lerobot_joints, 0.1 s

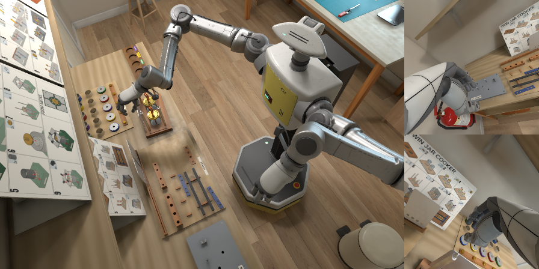R joints 85 72 -89 112 40 -59 80, 742 -300 1087, 25 -11 -96, 97 -4 25, 20, tips 16 33 135, 26 68 135, 7 69 135, -11 43 71. L joints 46 115 -8 144 99 -82 75, 426 361 1255, 0 0 -100, -96 -27 0, 35, tips 14 -25 134, 26 -77 136, 7 -77 135, -11 -43 71. Torso joints 726. Base. Camera 659 554 2061, -15 -50 -85, -90 42 -8
{"right_j1.pos": 84.8, "right_j2.pos": 72.3, "right_j3.pos": -89.4, "right_j4.pos": 111.8, "right_j5.pos": 40.1, "right_j6.pos": -59.0, "right_j7.pos": 80.3, "right_grip.pos": 19, "right_thumb_x.pos": 15.6, "right_thumb_y.pos": 32.7, "right_thumb_z.pos": 134.6, "right_index_x.pos": 25.5, "right_index_y.pos": 68.5, "right_index_z.pos": 134.9, "right_middle_x.pos": 6.9, "right_middle_y.pos": 68.9, "right_middle_z.pos": 135.2, "right_ring_x.pos": -10.7, "right_ring_y.pos": 43.2, "right_ring_z.pos": 71.2, "left_j1.pos": 46.3, "left_j2.pos": 114.7, "left_j3.pos": -7.9, "left_j4.pos": 144.2, "left_j5.pos": 99.4, "left_j6.pos": -81.7, "left_j7.pos": 75.0, "left_grip.pos": 34, "left_thumb_x.pos": 14.4, "left_thumb_y.pos": -25.1, "left_thumb_z.pos": 134.3, "left_index_x.pos": 25.8, "left_index_y.pos": -76.8, "left_index_z.pos": 135.7, "left_middle_x.pos": 7.3, "left_middle_y.pos": -76.7, "left_middle_z.pos": 135.2, "left_ring_x.pos": -10.7, "left_ring_y.pos": -43.4, "left_ring_z.pos": 71.2, "t1.pos": 725.9, "forward.pos": 0.0, "left.pos": 0.0, "turn_left.pos": 0.0}

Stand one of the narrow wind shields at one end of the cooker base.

{"right_j1.pos": 85.9, "right_j2.pos": 66.4, "right_j3.pos": -89.1, "right_j4.pos": 108.4, "right_j5.pos": 40.6, "right_j6.pos": -59.1, "right_j7.pos": 82.0, "right_grip.pos": 19, "right_thumb_x.pos": 16.0, "right_thumb_y.pos": 32.6, "right_thumb_z.pos": 134.6, "right_index_x.pos": 25.6, "right_index_y.pos": 68.5, "right_index_z.pos": 134.9, "right_middle_x.pos": 7.0, "right_middle_y.pos": 68.9, "right_middle_z.pos": 135.2, "right_ring_x.pos": -10.7, "right_ring_y.pos": 43.2, "right_ring_z.pos": 71.3, "left_j1.pos": 46.4, "left_j2.pos": 114.7, "left_j3.pos": -7.7, "left_j4.pos": 144.0, "left_j5.pos": 99.6, "left_j6.pos": -81.8, "left_j7.pos": 74.9, "left_grip.pos": 34, "left_thumb_x.pos": 13.8, "left_thumb_y.pos": -25.1, "left_thumb_z.pos": 134.3, "left_index_x.pos": 25.8, "left_index_y.pos": -75.9, "left_index_z.pos": 135.6, "left_middle_x.pos": 7.3, "left_middle_y.pos": -76.8, "left_middle_z.pos": 135.1, "left_ring_x.pos": -10.6, "left_ring_y.pos": -43.4, "left_ring_z.pos": 71.3, "t1.pos": 725.0, "forward.pos": -0.1, "left.pos": 0.1, "turn_left.pos": 0.0}
